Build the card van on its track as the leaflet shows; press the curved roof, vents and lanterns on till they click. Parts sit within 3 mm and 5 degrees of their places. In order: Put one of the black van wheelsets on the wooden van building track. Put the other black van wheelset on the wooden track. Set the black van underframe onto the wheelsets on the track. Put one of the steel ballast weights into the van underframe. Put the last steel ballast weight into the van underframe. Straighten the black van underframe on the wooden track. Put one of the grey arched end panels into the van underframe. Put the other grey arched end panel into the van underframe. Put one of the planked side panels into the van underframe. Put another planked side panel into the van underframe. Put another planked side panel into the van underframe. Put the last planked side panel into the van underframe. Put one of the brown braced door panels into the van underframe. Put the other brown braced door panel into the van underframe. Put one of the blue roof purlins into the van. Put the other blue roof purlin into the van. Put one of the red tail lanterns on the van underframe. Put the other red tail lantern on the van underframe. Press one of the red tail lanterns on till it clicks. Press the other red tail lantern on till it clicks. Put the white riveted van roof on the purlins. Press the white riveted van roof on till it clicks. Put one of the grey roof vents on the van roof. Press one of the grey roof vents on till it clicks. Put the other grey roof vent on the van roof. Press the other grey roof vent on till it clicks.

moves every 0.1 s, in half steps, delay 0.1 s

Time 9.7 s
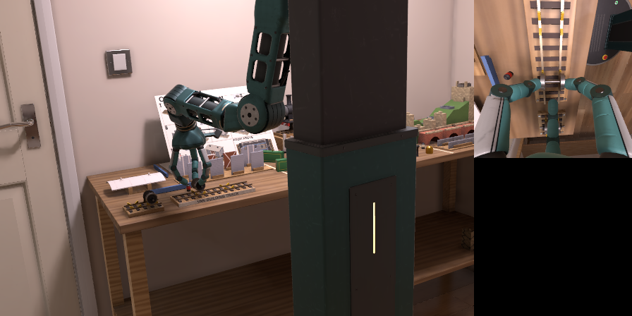C513 R464591586504599490493491401040t500469652i526515653m479512650e511537535

R498506502
R500502502
R500502498508500504500
R502502494516500509500
R502504492516498509500
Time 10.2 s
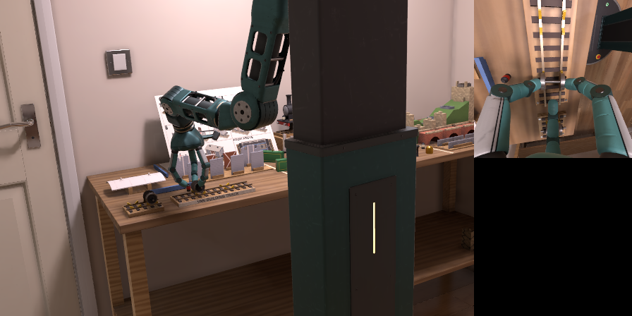C513 R463593587505599490492491401040t500469652i526515653m479512650e512537533

R502504494512498505500
R502504496
hold
hold
hold
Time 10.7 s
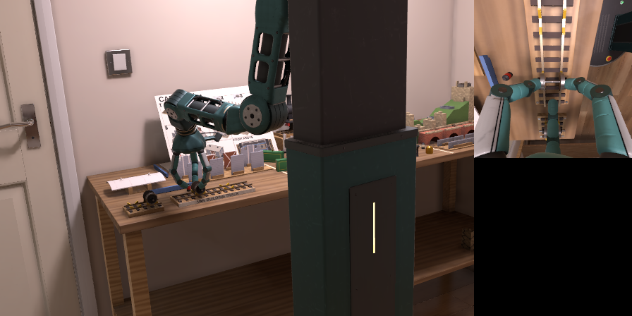C513 R464593586502600498493498400040t500469652i526515653m479512650e515538531

Rt500504499i495497498
Rt500501500i498499500
Rt500499500i501500500
Rt500499500i501501500m499501500
Rt500498500i502501500m498501500
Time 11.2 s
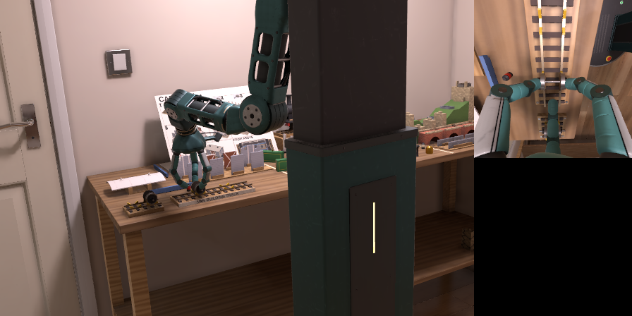C513 R464593586502600497493498400042t500468652i527516653m479512650e515538531

Rt500497500i502501500m497502500
Rt500495500i503502500m496502500
Rt500495500
Rt500496500
Rt500499500i502501500m496502501
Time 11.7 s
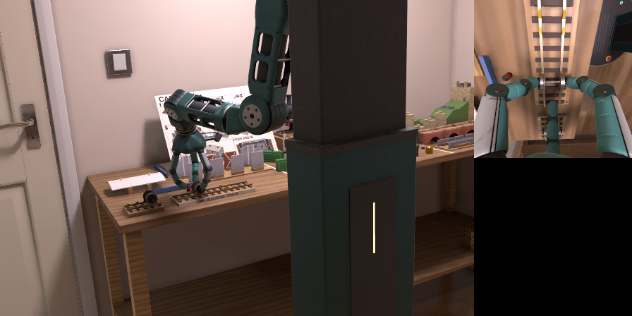C513 R464593586502600497493497400051t500463652i530517653m475515650e515538531

Rt500501500m495503501
hold
Rm497502501
Rm498501501
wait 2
R500492500
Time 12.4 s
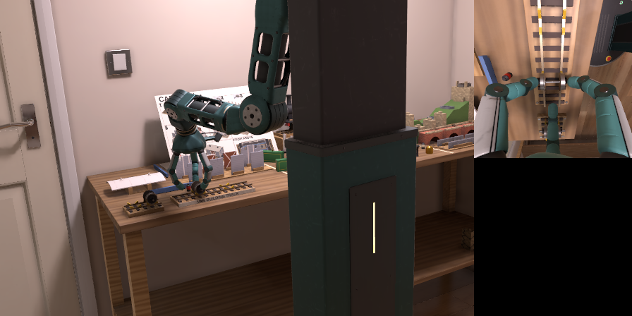C513 R464593586502600497493497400056t500463652i532518653m469518652e515538531

R500482500
R500468500
R500460500
R500470500
hold
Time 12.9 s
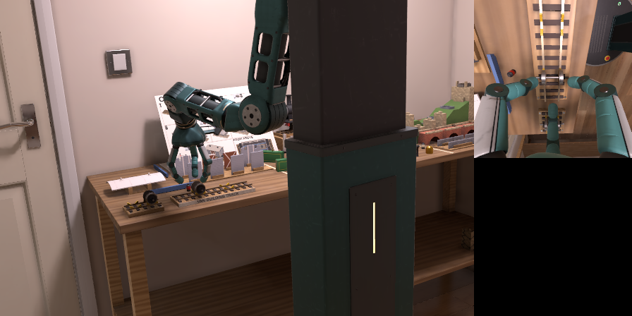C513 R464587586501600498493498400056t500463652i532518653m469518652e514538531

hold
hold
R471498487502498502500t500499500m499501500
R437494471
R412492458
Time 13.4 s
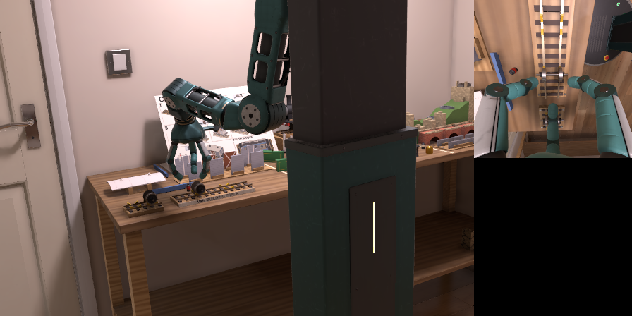C513 R460586584501600498494498400057t500463652i532518653m469518652e511537532

R402494453502500500500
R396494451
R400494451502502502500
R428508464
R459522480500502502500
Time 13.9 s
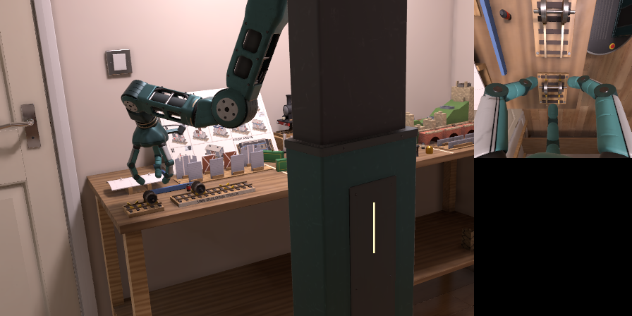C513 R435584572500600500494500400057t500463652i532518653m468518652e494532532

R484518493
R496506498
hold
hold
R500516500
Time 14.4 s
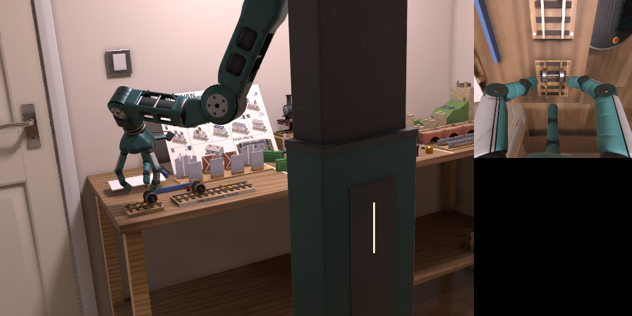C513 R431587570500600500493500400057t500463652i532518653m468518652e493531532

R500530500
R500530500
R500522502
hold
hold
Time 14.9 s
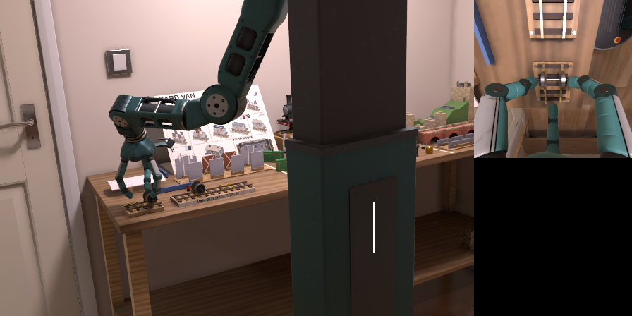C513 R431593570500600500493500400057t500463652i532518653m468518652e493531532

R500500500i501500499
hold
Rt500502500i497498499m502499500
Rt500504500i496498500m504498500
Rt500504500
Rt500504500i496498500m504498500
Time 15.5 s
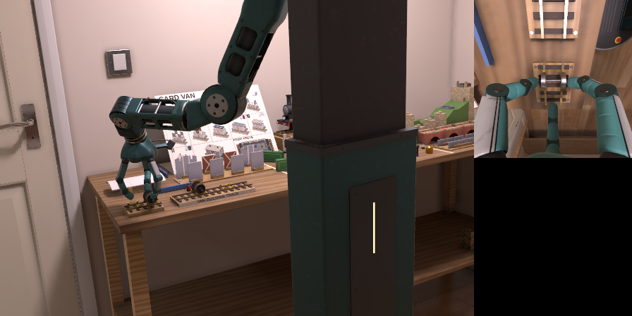C513 R431593570500600500493500400052t500465652i529517652m470517652e493531532

Rt500504500i496498500m504498500
Rt500504500i496498500m504498500
Rt500501500i498499500m501499500
Rt500503499i494497498m504498498
Rm504498498
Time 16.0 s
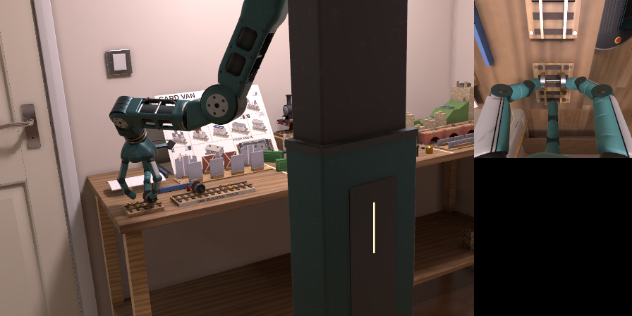C513 R431593570500600500493500400045t500469652i527516653m475515652e493531532

Rt500505498i492496497m505497498
Rt500505499
Rm502499500
Ri493496498
R500498500
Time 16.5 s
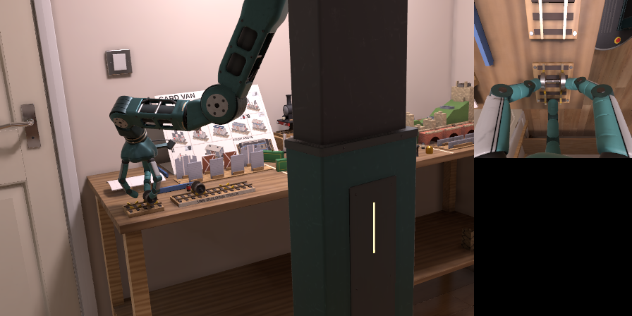C513 R431593570500600500493500400040t500470652i527515652m480512650e493531532

R502482500
R512464507
R549452524500498500500
R590452543500496500500
R613458554500496500500
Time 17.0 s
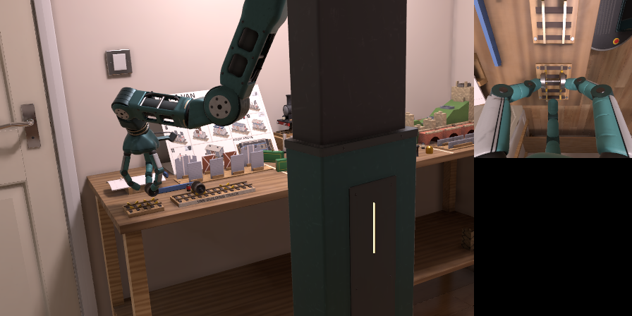C513 R438586574500600500494500400040t500470652i526515652m480512650e501534532

R619466556
R617484556
R617504558
R617522558500502498500
R609534554500504498500
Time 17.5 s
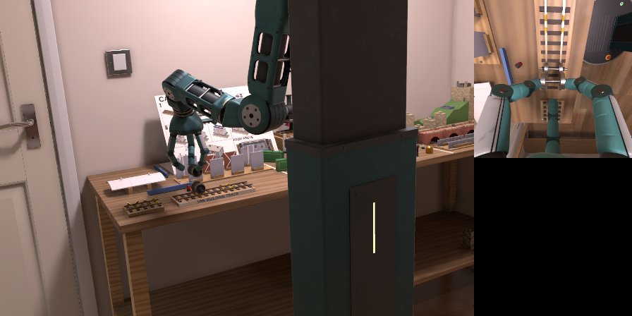C513 R469581589499600500495500400040t500470652i526515652m480512650e519539530

R580542538502504498500
R547544522
R518528509
R504510502
hold
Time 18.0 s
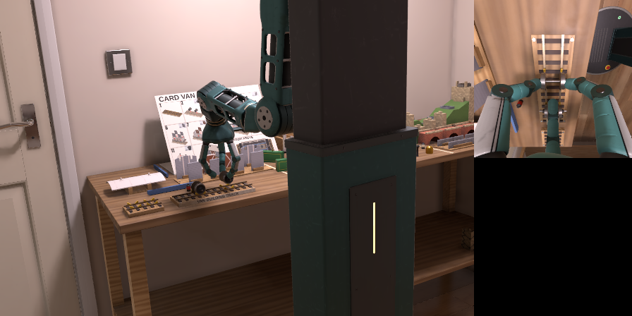C513 R484590596500600500493500400040t500470652i526515652m480512650e524540527

hold
R498506502490502496500
R498512504480502491500
R496512506482500491500
R496510506488500493500
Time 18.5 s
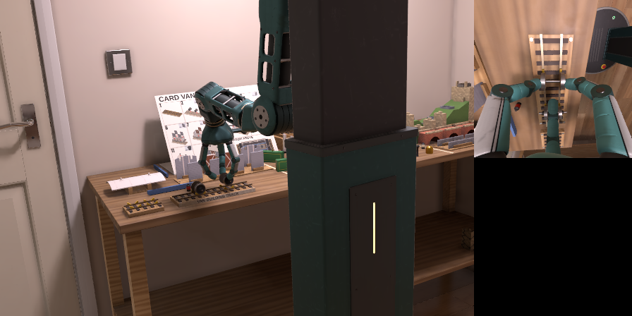C513 R484591596504600492492492401040t500470652i526515652m480512650e520539532

R498506504
R500502502502500502500
R502502498510500504500
R502502494516500507500
R502502494514498509500
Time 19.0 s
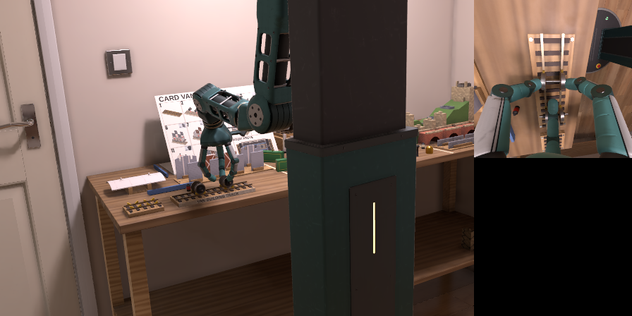C513 R483593596504600492492493401040t500470652i527515652m480512650e521539531

R504504496510498506500
hold
hold
hold
hold
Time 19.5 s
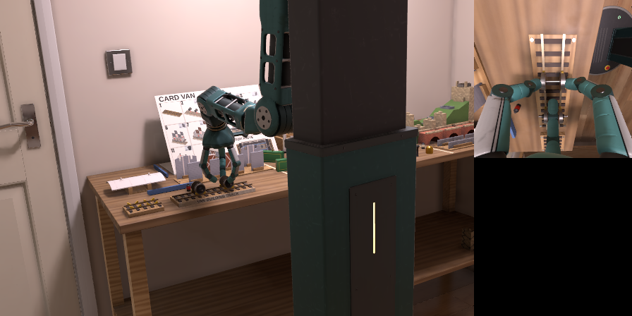C513 R484593596501600498493498400040t500470652i526515652m480512650e523539528

Rt500503499i495497499
Rt500501500i498499500
Rt500499500i501500500
Rt500499500i501501500m499501500
Rt500498500i502501500m498501500
Rt500497500i502501500m497502500
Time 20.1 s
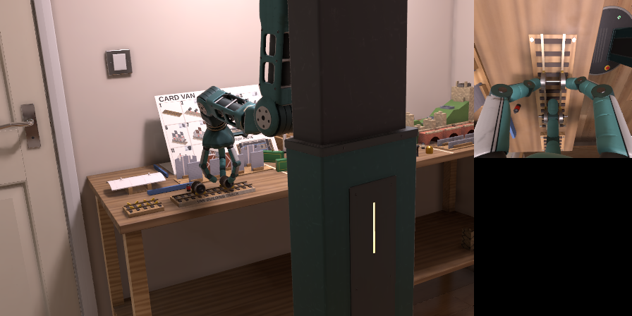C513 R484593596501600498493498400042t500468652i528516653m479512650e523539528

Rt500495500i504502500m493504501
Rt500494500m492505501
Rt500495500m493504502
Rt500499500m495503501
Rt500501500
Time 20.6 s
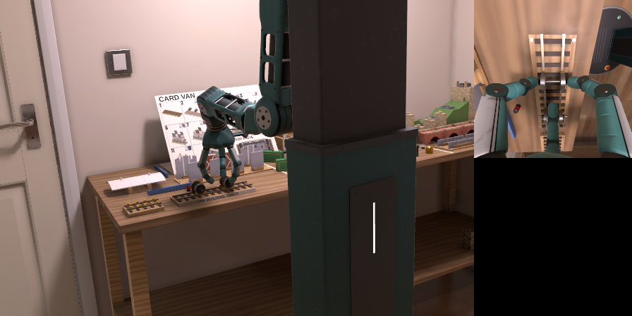C513 R484593596501600498493498400056t500462652i531518653m470517652e523539528

hold
Rt500501500
hold
hold
R500492500
R500482500
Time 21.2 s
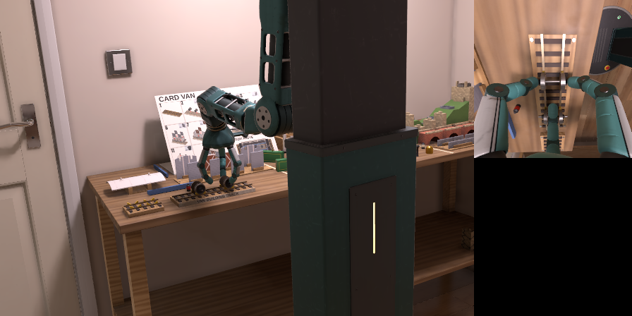C513 R484593596501600498493498400056t500464652i532518653m469518652e523539528

R500468500
R500460500
R500470500
R500488500
hold
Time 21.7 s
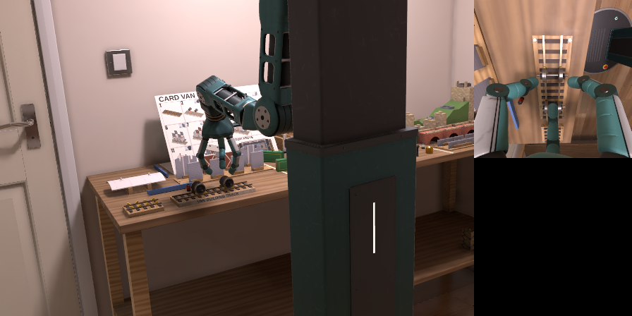C513 R484586596500600498493498400056t500464652i532518653m469518652e523539528

hold
R527476521500518500500t500497500i502501500m497502500
R554450545502538500500t500492500i507504500m492505500
R577432566502550500500t500486500i512507500m488507500
R587426570500554500500t500483500i515509500m485509500
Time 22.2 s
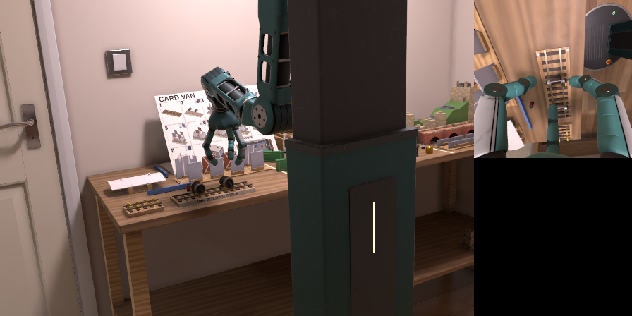C513 R493577604500600499471499404070t500456652i537522653m462522652e521539533

R583428568502552500500t500482500i516509500m484509500
R567440555502542498500t500482500i516509499m484509500
R538464532500524498500t500483500i516509499m484509500
R513488511500510498500t500486500i514508500m487508500
Ri509505500
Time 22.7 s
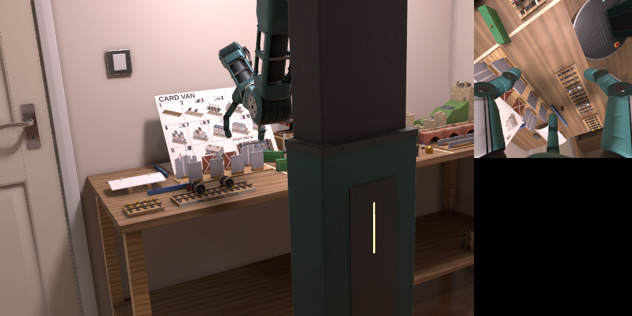C513 R508565615499600500444500417125t500429653i561535653m439535653e519536545

hold
hold
R500500500
B502500497
B510500488
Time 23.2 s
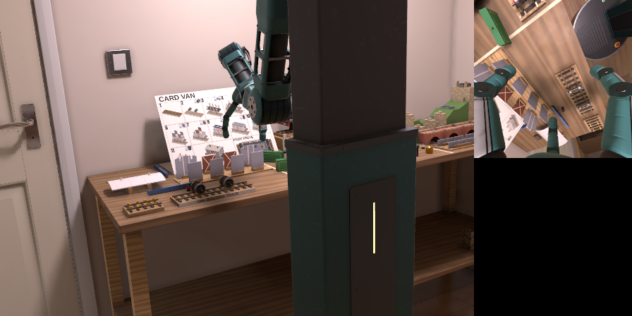C513 R508565615500600500443500418133t500425653i565537653m435537653e519536545

B522499473
B534499457
R498504510 B544498445
B552497436
R502502506 B558496428
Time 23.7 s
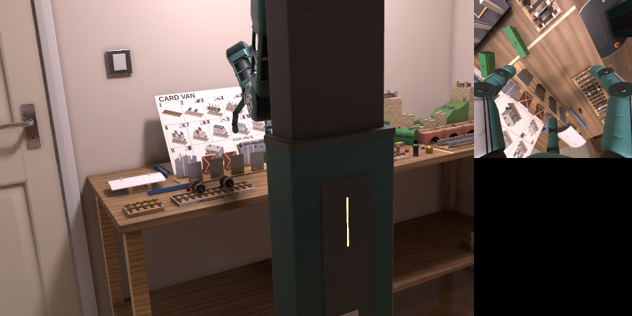C513 R518565636500600500431500428133t500425653i565537653m435537653e518536565

B561496426
B561496426
B558496429
B552497435
B544497446
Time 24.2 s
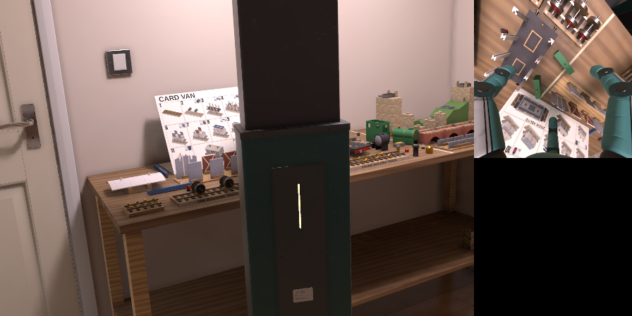C513 R542565665500600500414500448133t500425653i565537653m435537653e523536596

B535498458
R499498494 B523499472
B511499488
R495496494
R496496493
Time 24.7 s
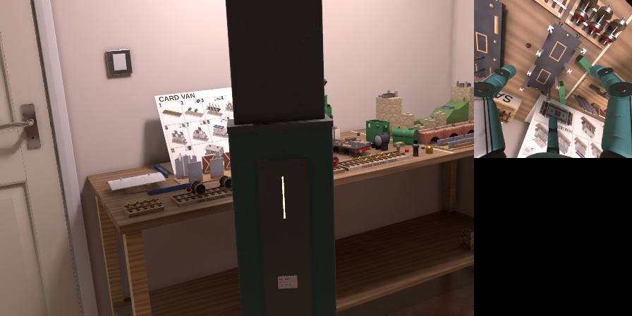C513 R551565674500600500410500456133t500425653i565537653m435537653e527536607

hold
hold
hold
hold
hold
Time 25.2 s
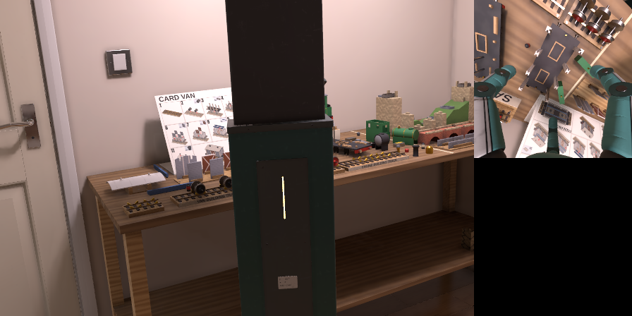C513 R551565674500600500410500456133t500425653i565537653m435537653e527536607

hold
R503546496 B500500500
R505588497
R505572497
R502526499
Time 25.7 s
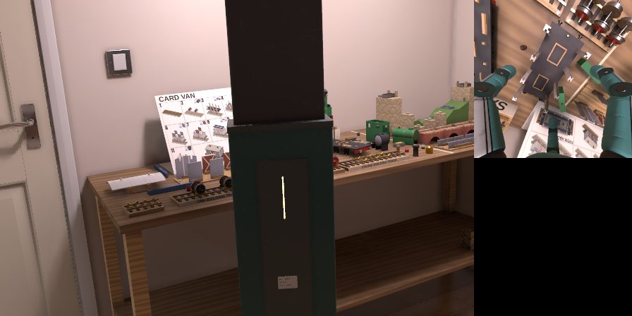C513 R552577673500600500410500456133t500425653i565537653m435537653e526537603

hold
hold
hold
R500500500
R500514500
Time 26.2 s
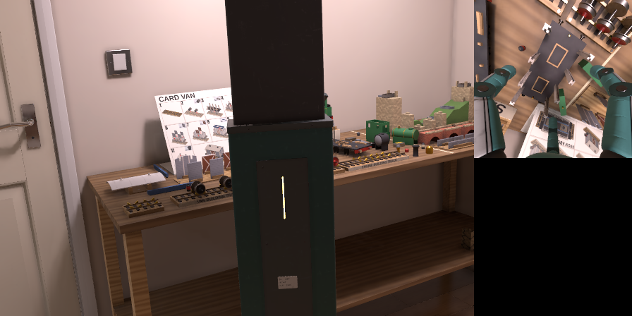C513 R552577673500600500410500456133t500425653i565537653m435537653e526537602

R500536500
R499556498
R499564498
R498562501
R498554501
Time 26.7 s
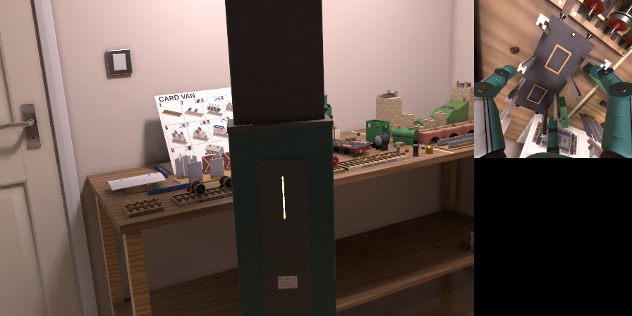C513 R552591673500600500410500456133t500425653i565537653m435537653e526538600

R500542500
R502528499
R500516500
hold
hold
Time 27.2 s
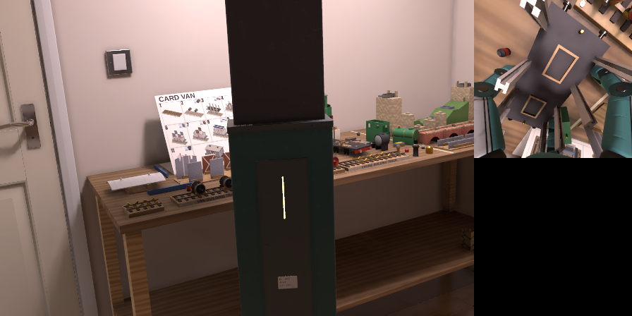C513 R552598673500600500410500456133t500425653i565537653m435537653e526538600

hold
Rt500506500i496497500m505497500
Rt500512500i491495500m509495500
Rt500512500i490494500m510494500
Rt500508500i491495500m504498500
Rt500494500i496498500m499501500
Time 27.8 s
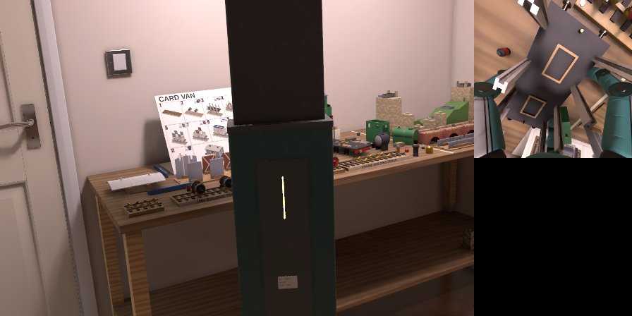C513 R552598673500600500410500456118t500433652i558533652m442534652e526538600

Ri495497500
Rt500501501i496498501m505497501
Rt500509501i491495501m512493501
Rt500510501i491495501m513493501
Rt500509500i491495500m510494500
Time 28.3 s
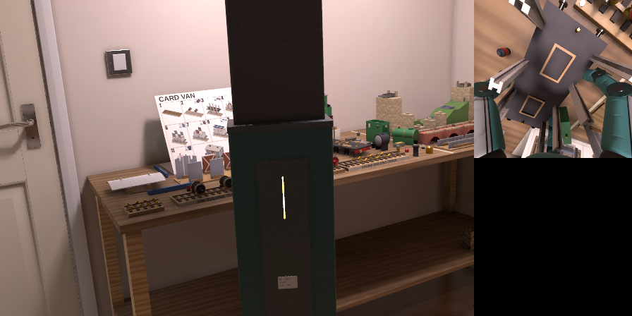C513 R552598673500600500410500456112t500430653i552530653m446531653e526538600

Rt500510500
Rt500509501m507496500
Ri494496500m506496500
R500488500
R500468500
R497432499t500510501i495495500m505496500
R491392496i495495500m505496500
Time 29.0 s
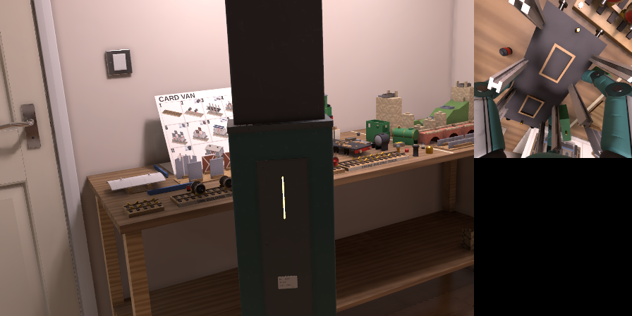C513 R552593673500600500410500456110t500430653i551530653m448530653e526538600

R464380491500492500500i495495500m505496500
R421398482498482501500i495494500m505496500
R388426474498472501500i495494500m505496500
R370448469498466501500i496494500m505495500
R366462465498462501500i496494500m505495500
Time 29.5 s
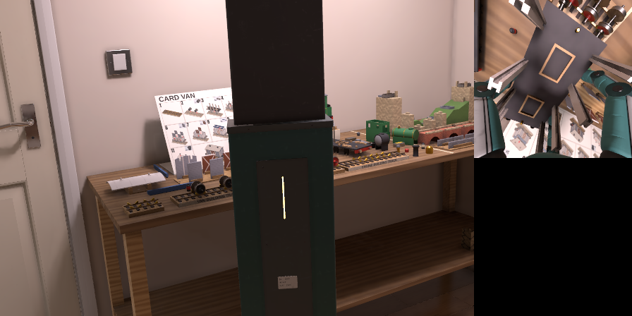C513 R534568669500600501417501444110t500430653i551530653m447530653e521538598

R365468459497460504500i496493500m504495500
R371472444497460504500i496493500m504495500
R380478426498460501500i496493500m504495500
R386484412498458501500i496493500m504495500
R390488403498454501500i496493500m504495500
